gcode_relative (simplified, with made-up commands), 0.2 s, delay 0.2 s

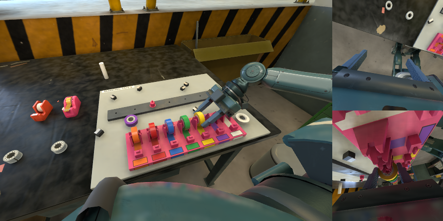R 347 -265 69, 5 68 -73, -100 8 0, 51. L 289 337 312, 0 0 -100, 0 -100 0, 110. Base. Head -22 45. Camera 105 -30 417, 66 -26 -70, -37 -93 0

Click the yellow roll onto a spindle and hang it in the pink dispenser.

T1 G91 G1 X0.0 Y0.0 Z0.0 A0.0 B0.0 C0.0 S66.5
